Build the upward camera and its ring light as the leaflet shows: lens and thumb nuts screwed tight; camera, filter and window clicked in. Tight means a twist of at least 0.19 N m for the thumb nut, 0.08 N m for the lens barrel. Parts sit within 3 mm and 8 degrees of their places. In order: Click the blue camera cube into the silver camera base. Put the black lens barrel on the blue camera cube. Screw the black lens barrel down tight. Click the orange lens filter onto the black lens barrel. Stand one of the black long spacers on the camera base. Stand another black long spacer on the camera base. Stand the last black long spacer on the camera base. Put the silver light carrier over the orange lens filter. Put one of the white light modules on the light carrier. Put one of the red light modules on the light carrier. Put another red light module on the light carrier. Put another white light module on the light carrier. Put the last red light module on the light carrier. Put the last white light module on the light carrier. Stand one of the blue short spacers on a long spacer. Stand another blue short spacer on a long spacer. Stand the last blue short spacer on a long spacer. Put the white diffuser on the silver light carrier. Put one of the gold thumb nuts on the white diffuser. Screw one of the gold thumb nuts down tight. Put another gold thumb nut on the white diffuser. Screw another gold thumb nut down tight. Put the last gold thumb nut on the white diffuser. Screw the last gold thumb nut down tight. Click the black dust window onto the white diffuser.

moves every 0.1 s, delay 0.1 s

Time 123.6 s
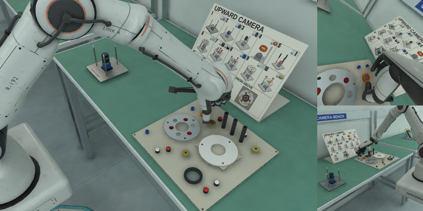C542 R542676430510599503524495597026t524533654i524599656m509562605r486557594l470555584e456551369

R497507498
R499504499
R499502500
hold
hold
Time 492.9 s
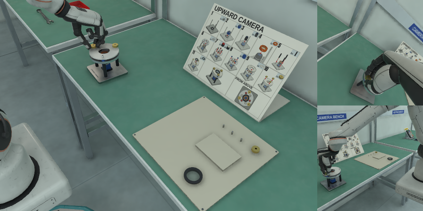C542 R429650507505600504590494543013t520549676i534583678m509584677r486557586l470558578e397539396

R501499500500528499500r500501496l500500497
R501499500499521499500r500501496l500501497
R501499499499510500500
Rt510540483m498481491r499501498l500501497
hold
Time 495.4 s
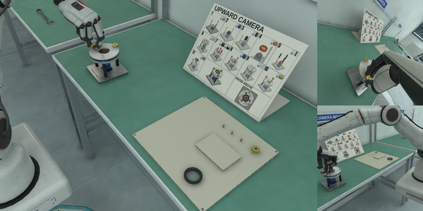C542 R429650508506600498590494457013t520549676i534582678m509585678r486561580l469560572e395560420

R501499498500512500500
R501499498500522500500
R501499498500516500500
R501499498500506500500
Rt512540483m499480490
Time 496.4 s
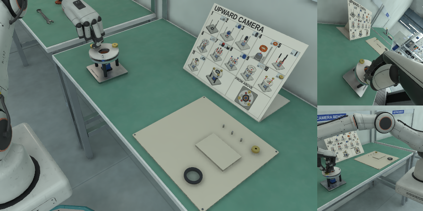C542 R431649508506600496572493431000t535565672i532579677m508579675r486561580l469560572e398572428

Rt491518492i498486495m500490496l500500501
Rt490513495i498488496m499491497r500500501
Rt490510496i498489496m499492497l501499502
R495503499t492507498i499490497m500494498r500499502l501499502
R495501499t491500500i499495498m500498499r500499502l501499502
R494499499500498501500t489487503i500504500m500506501r500500505l502496505
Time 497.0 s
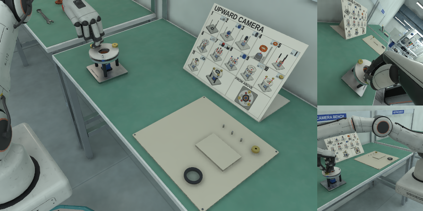C542 R431648508505600495570493429000t535565672i533580678m509580676r486560582l469558574e398575429

R493498499500487501500t487478504i500511500m500511502r500498506l500498505
R492498497500475500500t487477504i501511501m500511502r500499504l500499504
R494498495501468500500t488480503r500500503l500500503
R498496497501466500500t495492501r500500503
R499496497501464500500t499500500m501500500r500500503l501500502
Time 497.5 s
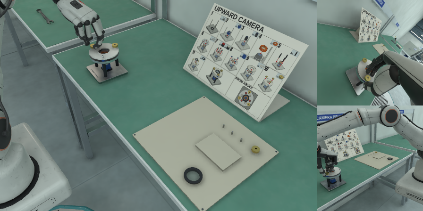C542 R429648508506600497594493466033t519538677i534591678m509592678r486559589l469556581e395557417

R499498497501463500500t502503500m500499500r500500503l501500503
R498499496501462500500t502503500r500499502
R499499496501461500500r500499502l500500502
R500500497501462500500
R502501498501464500500r500499501
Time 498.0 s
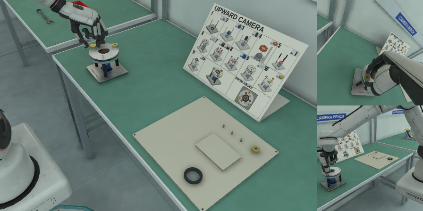C542 R429649507507600502593493536029t521541677i534591678m509592678r486558593l470555584e397540398

R501501498501478500500
R500500498502492501500
hold
hold
R499500499500500499500
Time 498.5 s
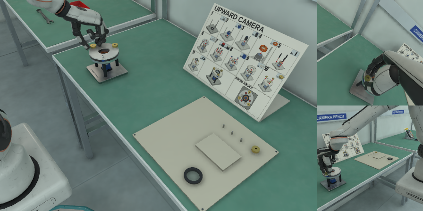C542 R429649507505600504584493554029t521541677i534591678m509592678r486557594l470556584e398537393

R499502500
hold
hold
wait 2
Rt500504500i500497500m500497500
Rt500506500i500495500m500495500
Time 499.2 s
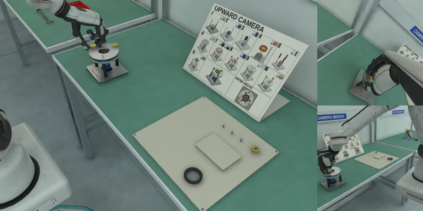C542 R429650507506600504584493554029t521541677i534591678m509591678r486557594l470556584e398537393

Rt500506500i500495500m500495500
Rt500505500i500495500m500495500
Rt500500499i500495500m500495500
Ri500494500m500500499
Rt501517495i499494497m500493496r500500498l501500499
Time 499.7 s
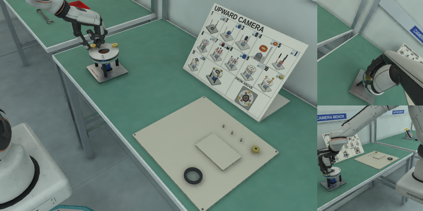C542 R429650507506600504584492554018t521545677i534584679m509585679r486557594l470556584e398537393

Rt503533490i497488495m499487494r500500496l501500496
Rt504535488i497487494m499486494r500500496
Ri497485495m499485494r500500496l501501496
R501498499500502500500t504536485i497483493m500483492r500500496l501501496
R500498499500512500500t504540483i496481493m500481491r500501496
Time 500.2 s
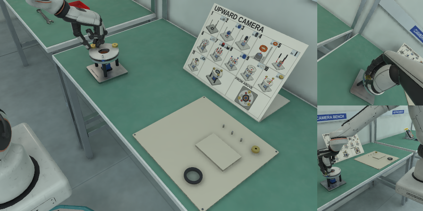C542 R429650507506600504584493554014t522549677i534583678m508584678r486557588l470556579e398537394

R500499499500522500500r500501496l500501497
R500499500500526499500t505539483r499501496l500501497
R501499500500526499500i496482493r499501496l500501497
R501499499500516500500t510539483m498479490l500501497
R501499498499506500500t513539484i496485494r500502498l500501498
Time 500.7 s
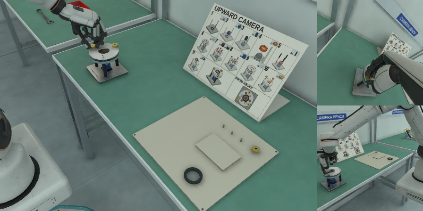C542 R429650508507600502598493517013t515549676i534581677m510587678r486558582l470558574e395544403

R501498497499501500500
Rt514539483m498478489r500502499l500501499
R501499497500502500500
R501498498500514500500t514539483i497484493r499502499
R501498498500524500500
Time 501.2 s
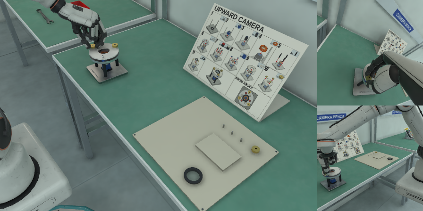C542 R429650508507600501599493511013t516549676i534582678m510586678r486560580l469560572e395546406

R501499499500518500500
Rt517539483
hold
hold
Rt510520494i497492497m498488495
Rt499500500i500499500m500499500
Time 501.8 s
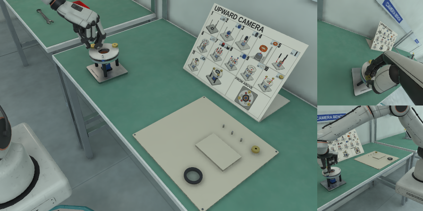C542 R429650508507600499599493491012t514550676i535581677m510586678r485561580l469560572e395550411

Rt500499500i500501500m501501500
Rt501499500i500502500m501502500
Rt501499500i500502500m500502500
Rt501499500i500502500m500503500
Rt504493500i500508500m500506500r500497504l501498504
Rt507492500i499508500m499503500r500496505l500498504
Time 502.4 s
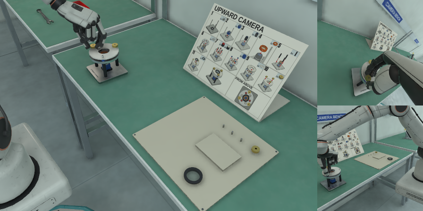C542 R429650508507600499599493491020t514546676i536585677m510590678r485561580l469560572e395550411

Rt506495501i498505501r500498509l501497508
Rt503500501r500499507l501499505
Ri499500500r500500506l500500504
Rt501501500l500500502
Rr500500503l501500502
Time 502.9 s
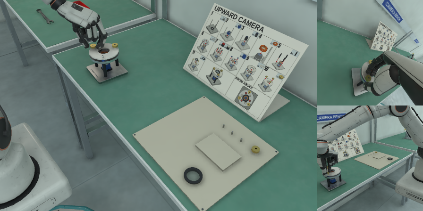C542 R429650508507600499599493491030t521541677i534592678m509592678r486557591l469557581e395550411

Rl501500502
Rl501500502
R500497498500491502500l500499502
R500494497500475505500
R501491496500463506500
R502492497500458504500l501500500
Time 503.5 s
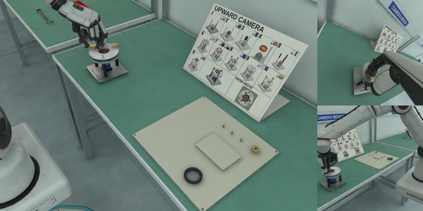C542 R429649507502600500599498516030t521541677i534592678m509592678r486557593l469556585e397542401

R502495498500456502500
R502496499501459500500
R502497499501464500500
R501498498501469501500
R501499498501474501500
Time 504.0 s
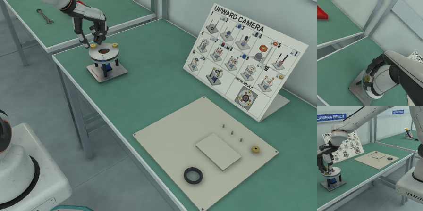C542 R429648507501600498561501579030t521541677i534592678m509592678r486557593l470556585e402535388

R501498498502480501500
R501498498501483501500
R501499499501485501500
R500499499501487501500
R501499498501487501500
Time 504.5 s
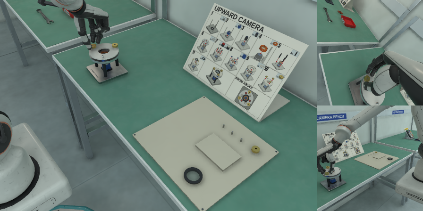C542 R429648507501600499529500596030t521541677i534592678m509592678r486557593l470556585e405534386

R501498499501487501500
R501499499500487500500
R500499499500487500500
R500499499500485501500
R501499499500483501500
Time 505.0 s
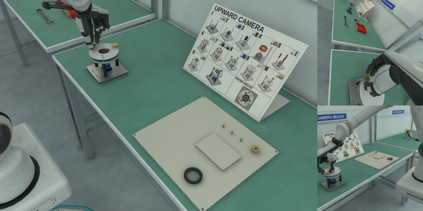C542 R429648507501600500504500600030t521541677i534592678m509592678r486557593l470556585e408535387

R500499499500480501500
R500499499500477501500
R501499499500473501500
R502499498500468501500
R502499498500463502500
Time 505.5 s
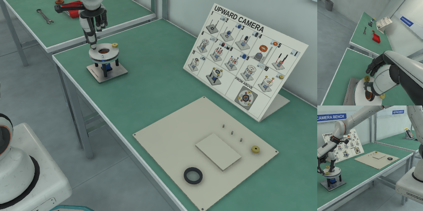C542 R429648507502600500461501592030t521541677i534592678m509592678r486557593l470556585e414539394

R501500498500459502500
R501500499499458501500
R501500499498458501500
R501501499498458501500
R500502498498458501500
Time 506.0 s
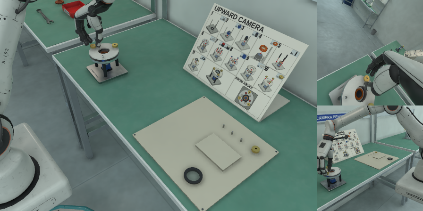C542 R430647508501600502407500537030t521541677i534592678m509592678r486557593l470556585e423556411

R500503498498460500500
R500505498497465500500
R500504498497479500500
hold
hold
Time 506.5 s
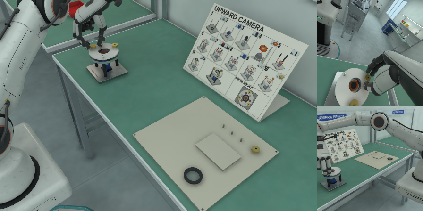C542 R430649508500600502402500479030t521541677i534592678m509592678r486557593l470556585e425573423

hold
R499500498
R498501498499500500500
R499500498499500500500
hold
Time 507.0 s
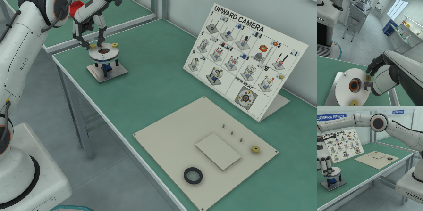C542 R429649508500600500402500480030t521540677i534592678m509592678r486557593l470556585e425574424

hold
Rt500506500i500496500m500494500
hold
Rt500507499i500496500m500494499
Rt500506499i500496500m500494499
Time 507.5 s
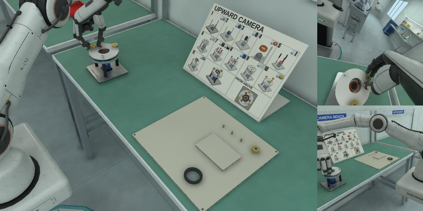C542 R429649508500600499402500480022t521544677i534588678m509587678r486557593l470556585e425574424

Rt500501500i500496500m500498500
Ri500495500m499500500
Ri500495500
Rt501516496i499495498m499492497r500500499l500500499
Rt503531489i497488495m500485494r500500496l500500496
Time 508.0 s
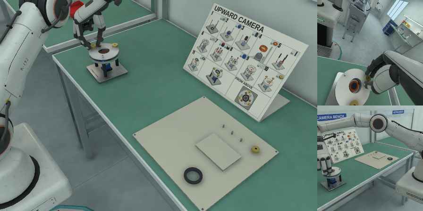C542 R429649508500600499402500480018t521545677i534583679m508585678r486557593l470556584e425574424

Rt505542482i496482492m499481491l501501496
R499500498t505540483r500500496l501501496
Rr500500496l501501497
R498500499500506500500r500501496l501501497
R498500499500516500500r500501496l500501497
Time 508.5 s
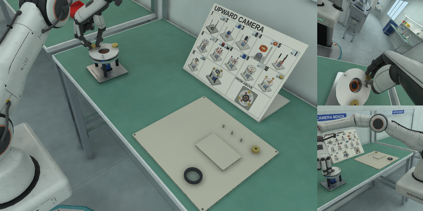C542 R430649508500600499402500481013t521549676i534583678m508583677r486557587l470557578e425573423

R498499499500523500500
R499499499501527500500r500501496l500501497
R499499499501522501500
Rt510538484r500501497l500501497
R499499500501503500500r499502498
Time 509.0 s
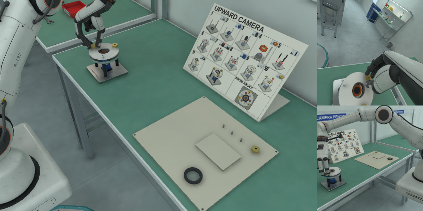C542 R430649507500600498402500519012t516549676i534582677m507584678r486559582l469559574e424561415

hold
hold
R498499500501514500500t513538484m500481491r500501499
R498499500501525500500
R498499499501519500500
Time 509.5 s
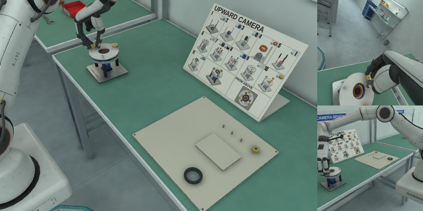C542 R429650507500600498405501533012t516549676i534583677m508583677r486561580l469559572e423556411

hold
Rt515538484i496482493
hold
R499499499501502500500
R498499499501509500500t516538484
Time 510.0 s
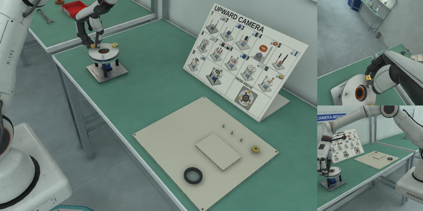C542 R429650507501600499409501542012t516549676i534583677m508582677r486561580l469559572e423554409

R498499499500514500500
R498499498500510500500t516538483i495480492m500484492
R498499498501504500500
Rt517538484
hold
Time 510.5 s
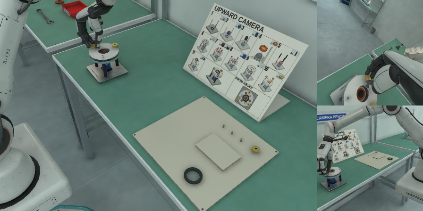C542 R430650508501600499416501554011t516549675i534583678m508581677r486561580l469559572e421550406

R498499498500502501500t518539483
R498499498500509501500
R498499498500514500500
R498499497500510500500
hold
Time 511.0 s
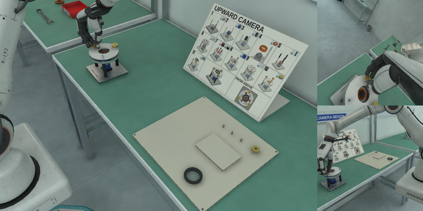C542 R430650508500600499423501564012t517549676i534583678m508581677r486561580l469559572e420548403

R498499498501502500500t519539483i495479491m499485493
hold
R498499497500501500500
R497499497t519539483i496477490m500488494
R497499497500502500500
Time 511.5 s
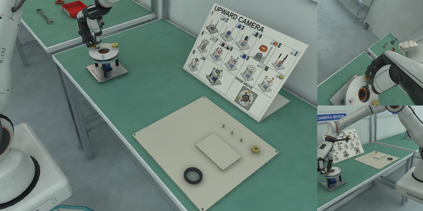C542 R430650508501600499425501566011t517550676i534585678m507579676r486561580l469559572e420547403

R497499497500506500500
R496499497500511501500
R496499497500508501500t520539483i494476490
hold
hold
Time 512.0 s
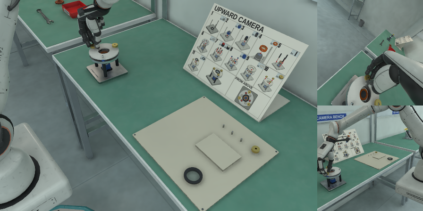C542 R430650508500600499431501573011t517549676i533585678m508578676r486561580l469559572e419545401

Rt511521494i498487496m500495498
Rt500501500i501499500m500501500
Rt500499500i501500500m500501500
Rt501499500i500502500m500502500
Rt502499500i500502500m500502500
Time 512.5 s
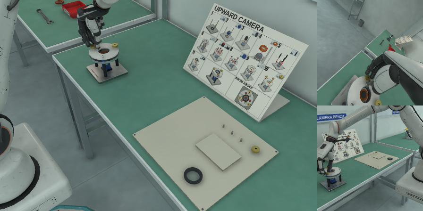C542 R429650508500600499432501573015t515546676i534586678m508581676r486561580l469559572e419545401

Rt502499500i500503500m500502500
Rt505494500i500506500m500509501r500500504l501498504
Rt506494500i500504500m501511501r500499506l500498504
Rt507494500r500495507l501498508
Ri499500500m501502500r500497506
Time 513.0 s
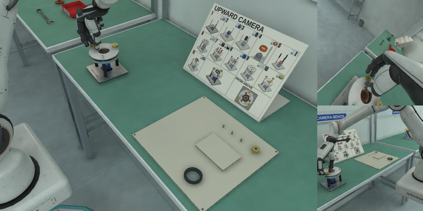C542 R429650507500600499432501573031t521540676i534592678m508593677r486558586l469557578e419545400

Rt503498500r500498505l500500504
Rt502500501l500500502
Rt501500501r500500503l500500502
Rt500501501m500500501r500500503
Rt499501500r500501502l501499502
R500497498t499498500i500503500m500503500r500501501
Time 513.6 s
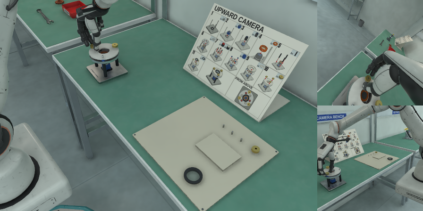C542 R429649507500600499432501573032t524539677i533592678m509593678r486557593l469556584e419545400

R500491498t498497500
R501483498t498498500i500503500
R504474497t499500500
R510477491500502500500t499501500
R520487483500503500500
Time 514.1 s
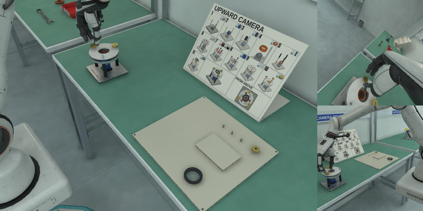C542 R431641506500600499433501574037t522537677i533595678m509595678r486557593l470555584e418542397

R530498475500505500500
R537504469500506500500
R540505465499506500500
R542506464499506500500
R543506464499506500500
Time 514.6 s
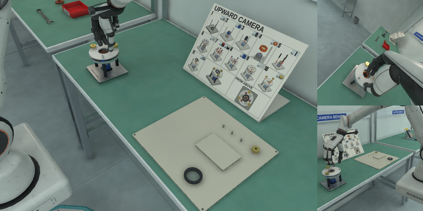C542 R451642489500600500441500581036t521538677i533595678m509595678r486557593l470555584e422538387

R543507464499506499500
R543506464499506499500
R543506463499506499500
R542506464499505500500
R541506464499505500500
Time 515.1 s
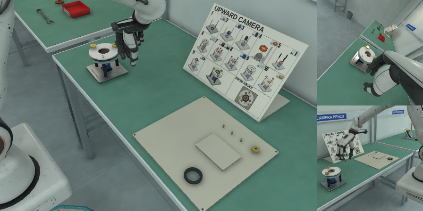C542 R474646470499600500451500587036t521538677i533595678m509595678r486557593l470555584e429537380

R542506464499506499500
R542506465499506499500
R542507465499506499500
R543507464499506499500
R542507464499506500500
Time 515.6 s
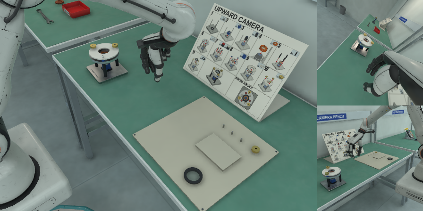C542 R498650451500600500461500592036t521538677i533595678m509595678r486557593l470555584e438540375

R542506465500506499500
R542507465500506499500
R542506464499507499500
R542507464499507499500
R542507464499506499500
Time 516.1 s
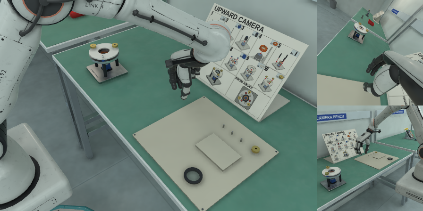C542 R521654431500600500473500596036t521538677i533595678m509595678r486557593l470555584e449545369

R542507464499506499500
R542506465499506499500
R541506465500506499500
R541506465500506499500
R542507465499506499500
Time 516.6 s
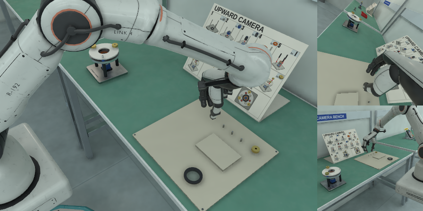C542 R545658412499600500484500599036t521538677i533595678m509595678r486557593l470555584e462555362

R542507466499506499500
R541507466500506499500
R540506466500506499500
R537507468499506499500
R531508473500506499500
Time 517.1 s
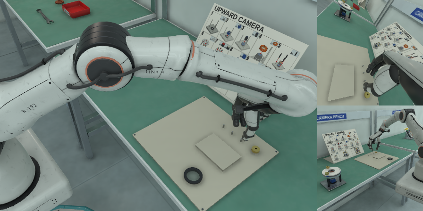C542 R568662393499600500495500600036t521538677i533595678m509595678r486557593l470555584e476573355

R523511480500504498500
R512515490
R504513497
R501506500
hold
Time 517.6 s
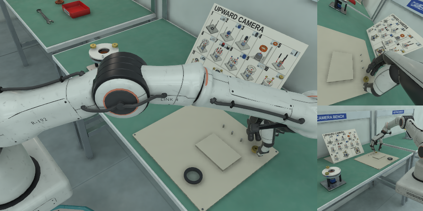C542 R575668387500600500499500600036t521538677i533595678m509595678r486557593l470555584e480582352

hold
hold
hold
hold
R497499501
R497499502
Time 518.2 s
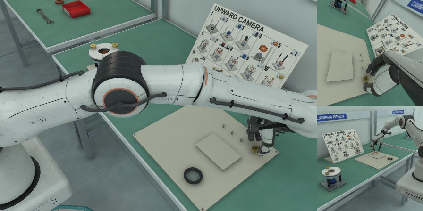C542 R575668387500600500499500600036t521538677i533595678m509595678r486557593l470555584e480581352

hold
hold
hold
R501506500
R502513501500500501500
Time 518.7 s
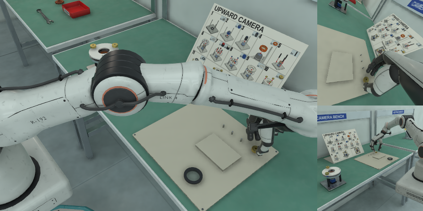C542 R575669388501600500499500600036t521538677i533595678m509595678r486557593l470555584e480582352

R501514501
R500510500
R499504500
hold
hold
Rt500506500i500495500m500495500
